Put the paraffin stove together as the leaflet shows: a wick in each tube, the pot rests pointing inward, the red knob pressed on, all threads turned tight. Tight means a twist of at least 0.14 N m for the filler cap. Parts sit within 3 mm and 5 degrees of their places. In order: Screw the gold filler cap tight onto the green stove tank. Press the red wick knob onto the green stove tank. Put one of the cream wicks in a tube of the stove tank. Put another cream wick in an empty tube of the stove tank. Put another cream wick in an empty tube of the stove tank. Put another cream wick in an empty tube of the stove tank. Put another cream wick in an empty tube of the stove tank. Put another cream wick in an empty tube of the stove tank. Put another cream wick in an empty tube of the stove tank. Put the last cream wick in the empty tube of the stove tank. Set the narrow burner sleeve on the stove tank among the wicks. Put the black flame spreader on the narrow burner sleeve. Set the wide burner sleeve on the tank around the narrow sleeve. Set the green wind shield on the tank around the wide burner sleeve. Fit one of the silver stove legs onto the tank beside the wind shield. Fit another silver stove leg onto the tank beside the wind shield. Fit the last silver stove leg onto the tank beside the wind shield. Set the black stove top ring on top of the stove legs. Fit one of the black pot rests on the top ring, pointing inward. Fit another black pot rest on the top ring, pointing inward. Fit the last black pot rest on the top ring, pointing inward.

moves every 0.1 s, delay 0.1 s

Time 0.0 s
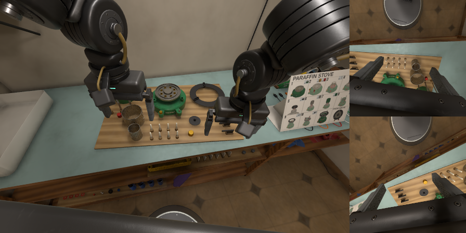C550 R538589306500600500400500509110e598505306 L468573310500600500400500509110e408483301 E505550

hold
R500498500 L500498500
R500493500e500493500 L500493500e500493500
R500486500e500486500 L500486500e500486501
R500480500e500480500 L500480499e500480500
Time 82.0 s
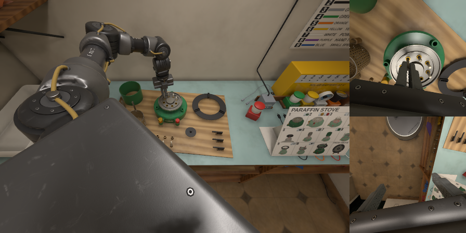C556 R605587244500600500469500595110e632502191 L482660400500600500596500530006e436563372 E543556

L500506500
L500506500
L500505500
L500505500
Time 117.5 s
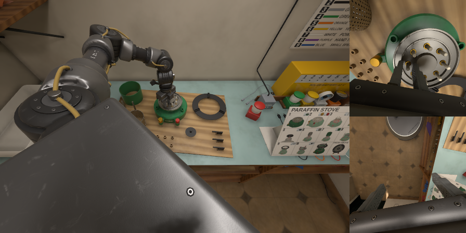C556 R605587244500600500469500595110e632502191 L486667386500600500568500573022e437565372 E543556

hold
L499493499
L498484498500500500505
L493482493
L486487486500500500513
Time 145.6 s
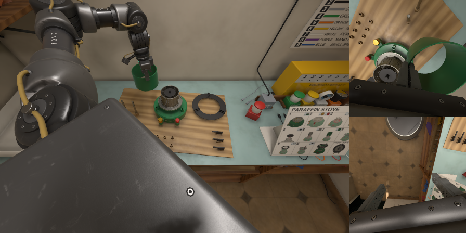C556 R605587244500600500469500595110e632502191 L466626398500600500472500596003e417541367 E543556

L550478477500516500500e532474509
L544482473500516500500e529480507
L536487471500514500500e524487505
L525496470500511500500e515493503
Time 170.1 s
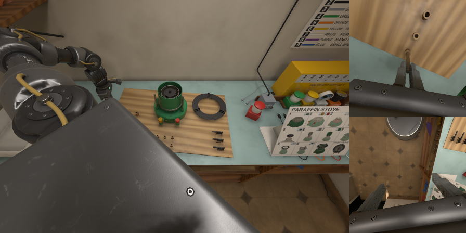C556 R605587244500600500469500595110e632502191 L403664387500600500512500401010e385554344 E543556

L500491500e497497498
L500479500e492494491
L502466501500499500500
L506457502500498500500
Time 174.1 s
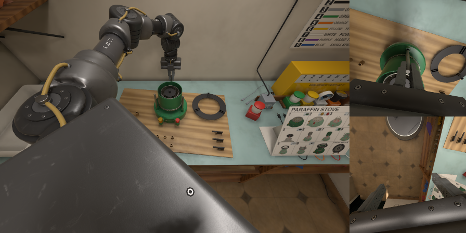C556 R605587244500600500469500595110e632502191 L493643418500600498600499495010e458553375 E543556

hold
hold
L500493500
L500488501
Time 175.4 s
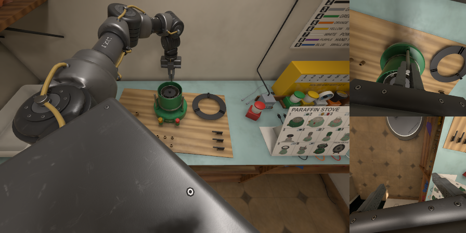C556 R605587244500600500469500595110e632502191 L493642419500600499600500495010e456552375 E543556

L500506500
L500505500
L500505500
L500505500
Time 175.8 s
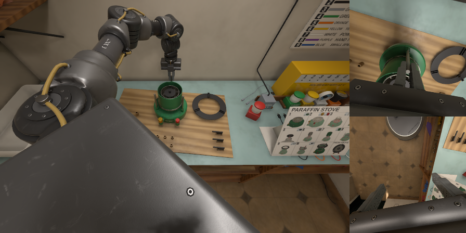C556 R605587244500600500469500595110e632502191 L493644419500600500600500495010e456554375 E543556

L500506499
L500506499
L500506500
L500505500
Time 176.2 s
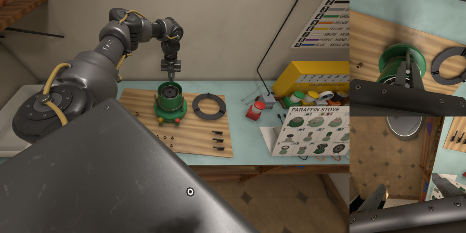C556 R605587244500600500469500595110e632502191 L493647418500600500600500495010e457556375 E543556

L500505500
hold
hold
hold
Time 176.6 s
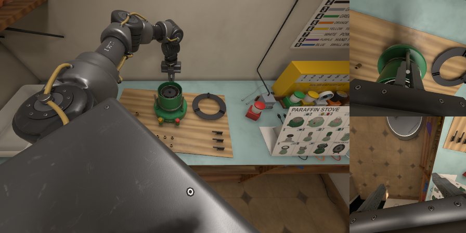C556 R605587244500600500469500595110e632502191 L493649419500600500600500494010e457556375 E543556

L499500500500500500511
hold
hold
hold
L501496499
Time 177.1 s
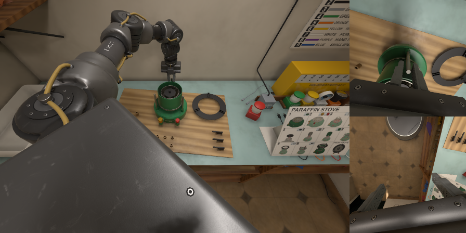C556 R605587244500600500469500595110e632502191 L493649419500600500600500494021e457556375 E543556

L502486498500499500500
L506479494500497500505
L512476487500494500500e496483501
Re500500500 L520482479500490501508e500483500
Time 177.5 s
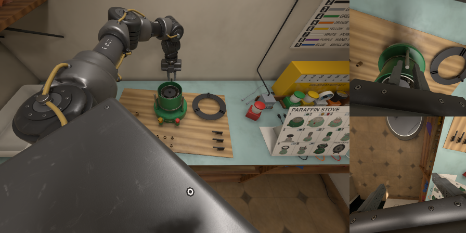C556 R605587244500600500469500595110e632502191 L494644417500600500600500497026e456554375 E543556

L528490470500486500500e505486501
Re500500500 L535497463500483500508e511493500
L539500460500481500500e516496500
L540503459499480500508e522499499
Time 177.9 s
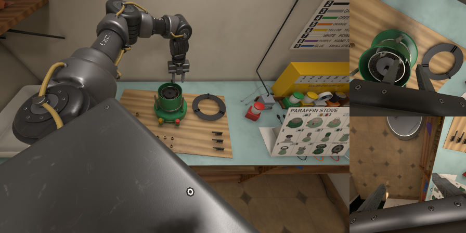C556 R605588244500600500469500595110e632502192 L506640406500600501599500516042e458549375 E543556

L541504461499479500500e528502498
L540513462499478500506e531511495
L541520466500477500500
L539528473500476500500
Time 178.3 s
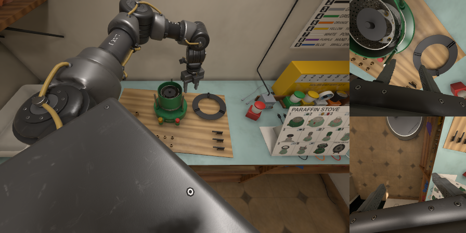C556 R605587244500600500469500595110e632501191 L525643388500600500587500549056e473551374 E543556

L535538481499476500500
L531545489500477499500
L526549496500479499500
L522551500500481500503
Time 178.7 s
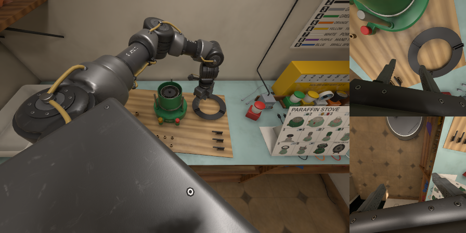C556 R605587244500600500469500595110e631502191 L539660380500600500566500575056e488566368 E543556

L518549501500485500500
L513543501501489499500
L507534501501494499500
L502522501
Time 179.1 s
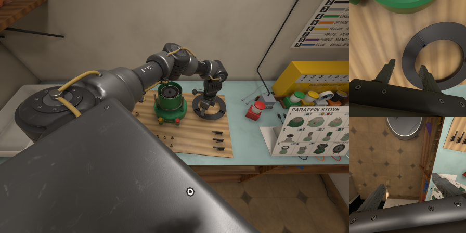C556 R605587244500600500469500595110e631502191 L546677380500600499550501587059e497577361 E543556

L500510501
hold
hold
L500499501
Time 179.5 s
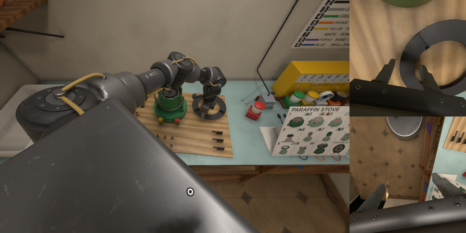C556 R605587244500600500469500595110e632502191 L547683380500600500548500588059e500581358 E543556

L501502501
L501507500500499500500
L501513499
L500515500
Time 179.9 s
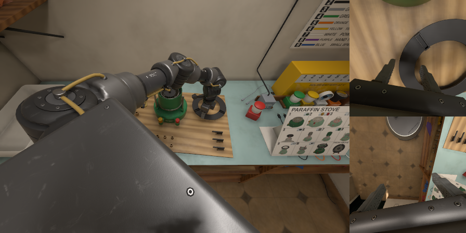C556 R605587244500600500469500595110e632502191 L547685380500600500548500588059e502583356 E543556

L499514500
L501508500
L500503500
hold
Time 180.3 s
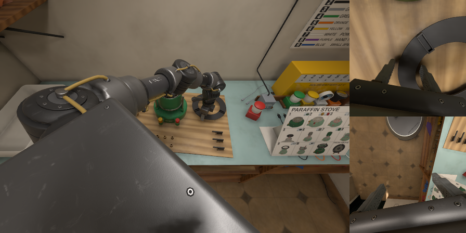C556 R605587244500600500469500595110e631502191 L547690380500600500548500588059e504586353 E543556

L499500500500499500460
L500500500500499500460
L500500500500500500460
L500500500500501500460
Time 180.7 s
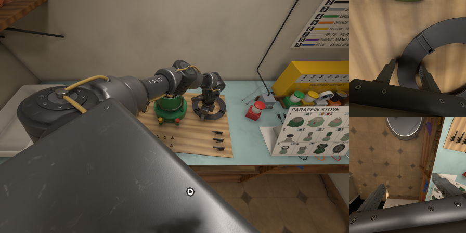C556 R605587244500600500469500595110e632502191 L547690380500600500547500588042e504587353 E543556

L500500500501500500490
L500500500501500500490
L500499500500500500490
L500492500
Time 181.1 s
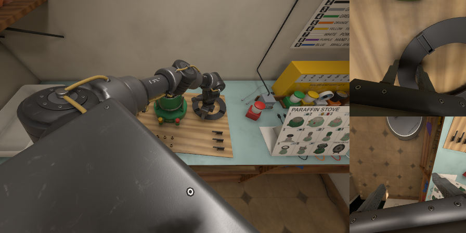C556 R605587244500600500469500595110e632502191 L547690380500600500547500588041e504587353 E543556

L500483500
L501472501
L500464501e487472519
L500459500
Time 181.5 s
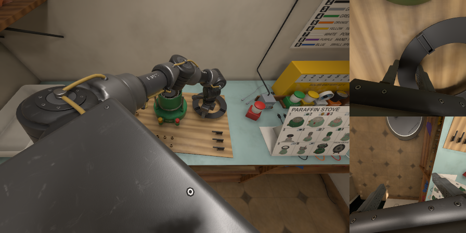C556 R605587244500600500469500595110e631502191 L547684380500600500547500588041e500582357 E543556

L500456500
L500455500
L501455500
L499456500
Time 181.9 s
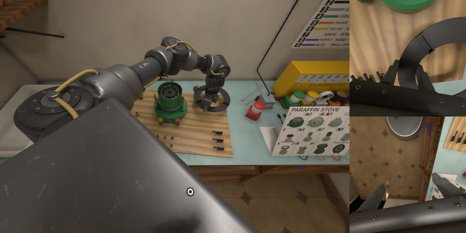C556 R605587244500600500469500595110e632502191 L547664380500600500547500588041e494567365 E543556

L497455501e492465510
L491458502e488461510
L484462503e482462510
L475468504e473466511
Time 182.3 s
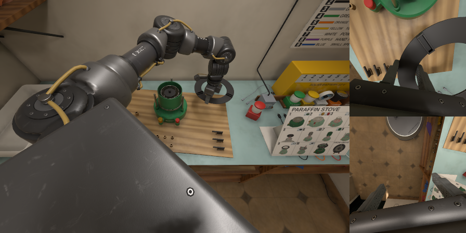C556 R605587244500600500469500595110e631501191 L544646381500600500547500588041e488552369 E543556

L468474506e468471510
L462482507
L459487508
L458490506
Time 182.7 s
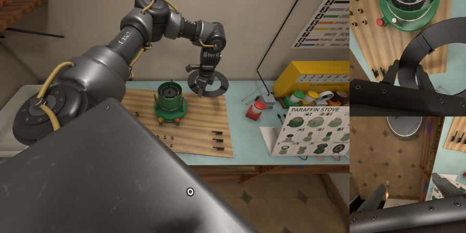C556 R605587244500600500469500595110e632502191 L533637383500600500547500588041e477544372 E543556

L458491503
L458491500
L457491497
L459491493
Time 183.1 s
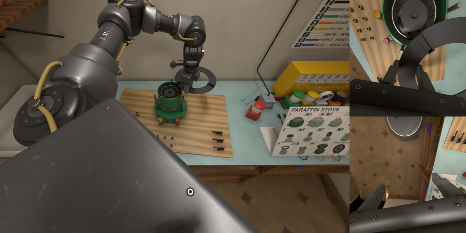C556 R605587244500600500469500595110e632502191 L514633384500600500547500588041e459542375 E543556

L458492490e460491496
L459492488e460487494
L460491485e459492493
L464492485e462497492
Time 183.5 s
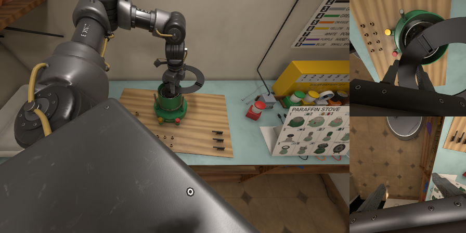C556 R605586244500600500469500595110e632501191 L497630381500600500547500588041e441538373 E543556

L467495486
L474502489
L482508493
L489514496
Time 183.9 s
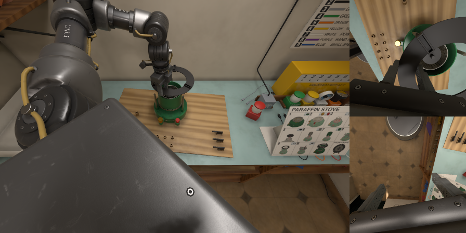C556 R605586244500600500469500595110e632501191 L482629375500600500547500588041e425540370 E543556

L495516498
L498511499
L499504500
hold
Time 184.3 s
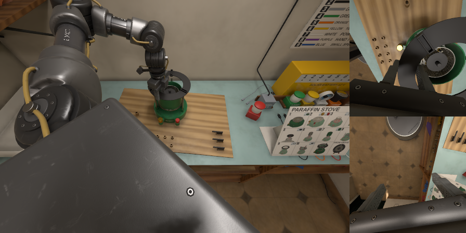C556 R605587244500600500469500595110e631501191 L480634373500600499547501588041e424542369 E543556

hold
hold
hold
L501500500
L501502500
